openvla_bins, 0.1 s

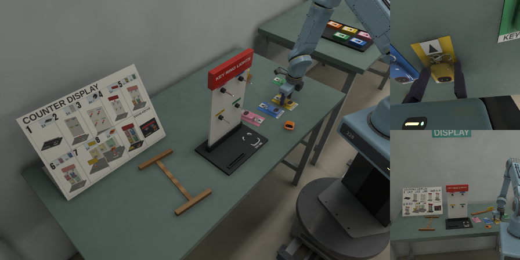R 419 -148 1338, 0 71 71, 68 -51 52, 49. Base. Camera 850, 0 -71 -70

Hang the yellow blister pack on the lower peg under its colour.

128 123 123 128 128 128 162 128 128 128
